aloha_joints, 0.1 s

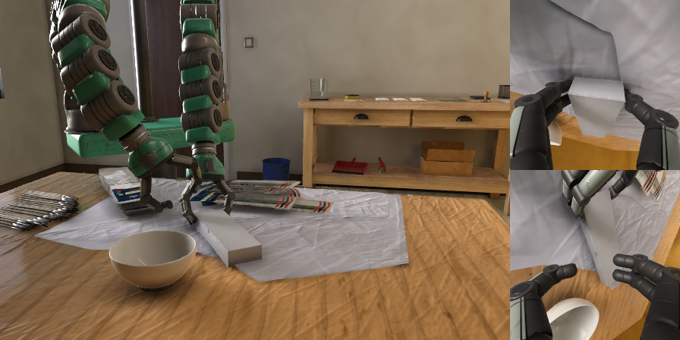R joints 29 18 -15 18 -118 -20 73, 745 -186 800, 20 52 -83, 34 76 56, 46, tips 0 -32 130, 12 31 131, -12 31 131. L joints -27 17 0 24 -24 2 -46, 681 -99 723, 41 -16 -90, 15 98 -11, 66, tips 0 45 145, 12 -38 147, -12 -39 147. Camera 1560 -514 1080, -82 51 -24, 53 85 -1
[-0.477, 0.301, -0.006, 0.423, -0.411, 0.036, -0.811, 0.52, 0.000, 0.045, 0.145, 0.012, -0.038, 0.147, -0.012, -0.039, 0.147, 0.499, 0.312, -0.254, 0.310, -2.068, -0.341, 1.269, 0.37, 0.000, -0.032, 0.130, 0.012, 0.031, 0.131, -0.012, 0.031, 0.131]

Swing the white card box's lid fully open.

[-0.478, 0.301, -0.005, 0.423, -0.412, 0.036, -0.812, 0.41, 0.000, 0.031, 0.145, 0.012, -0.027, 0.145, -0.012, -0.027, 0.145, 0.523, 0.344, -0.256, 0.282, -2.070, -0.380, 1.118, 0.37, 0.000, -0.032, 0.130, 0.012, 0.031, 0.131, -0.012, 0.031, 0.131]
